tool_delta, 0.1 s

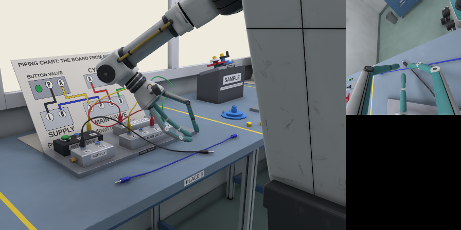R 55 325 878, 72 69 -2, -69 72 2, 25, tips 0 -19 200, 17 9 200, -17 9 200. Base. Camera 1187, 0 29 96, 100 -1 0

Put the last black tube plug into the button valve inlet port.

R501502508499498503501t500500500i500500500m501500500 B500500500
